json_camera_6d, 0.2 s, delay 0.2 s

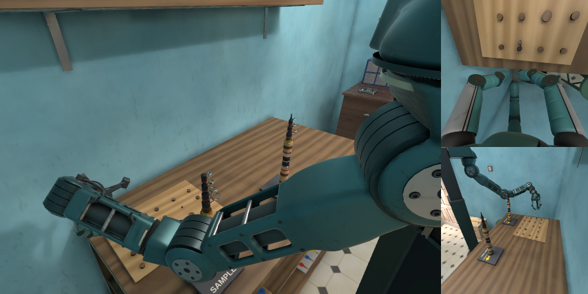R -324 222 663, -7 75 66, 25 65 -71, 19, tips 0 -18 152, 16 9 152, -15 9 153. Base. Camera 625, -3 -87 -49
{"arm": {"position": [-0.324, 0.222, 0.663], "rotation": [0.965, -0.113, 0.236, 0.251, 0.653, -0.714], "gripper": 0.019, "thumb": [0.000, -0.018, 0.152], "index": [0.016, 0.009, 0.152], "middle": [-0.015, 0.009, 0.153]}, "base": [0.000, 0.000, 0.000]}

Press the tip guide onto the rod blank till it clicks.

{"arm": {"position": [-0.299, 0.243, 0.710], "rotation": [0.984, -0.115, 0.136, 0.178, 0.586, -0.791], "gripper": 0.020, "thumb": [0.000, -0.018, 0.153], "index": [0.016, 0.009, 0.153], "middle": [-0.016, 0.009, 0.153]}, "base": [0.000, 0.000, 0.000]}
